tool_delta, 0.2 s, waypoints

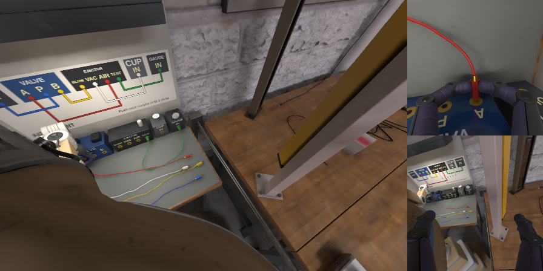R 331 127 12, -49 44 76, 87 27 41, 126, tips 0 -74 146, 0 74 147. L -616 636 324, -18 98 -9, -88 -20 -44, 7, tips 0 12 130, 0 -12 131. Base. Head 27 51. Camera 671, 0 78 63, 100 0 0

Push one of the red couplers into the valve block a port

R500500499500500500500t500500500i500500500 L490500499500499499493t500483488i500526481 B500500500 E499500
